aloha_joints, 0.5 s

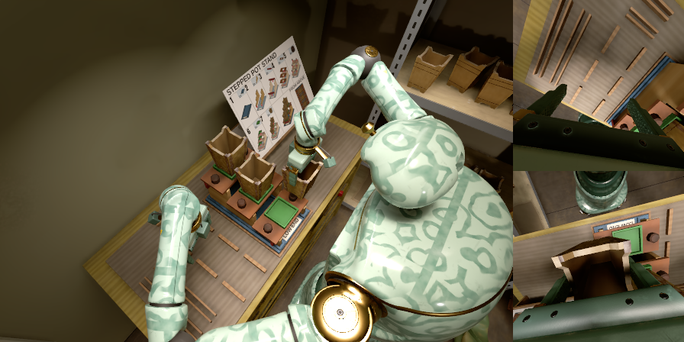R joints 117 31 -94 127 138 -103 127, 349 -89 1037, 0 -1 -100, 0 100 -1, 90. L joints 85 52 -65 110 137 -134 -55, 466 261 1004, 0 0 -100, 34 -94 0, 110. Torso joints 295. Base. Camera 148 371 1739, 37 -44 -82, -79 -61 -3
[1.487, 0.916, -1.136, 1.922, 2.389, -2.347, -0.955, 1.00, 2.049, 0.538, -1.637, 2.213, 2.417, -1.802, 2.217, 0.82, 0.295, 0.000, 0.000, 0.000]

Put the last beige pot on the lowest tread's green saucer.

[1.487, 0.914, -1.136, 1.922, 2.388, -2.346, -0.955, 1.00, 2.002, 0.241, -1.641, 2.005, 2.351, -1.750, 2.280, 0.73, 0.295, 0.000, 0.000, 0.000]
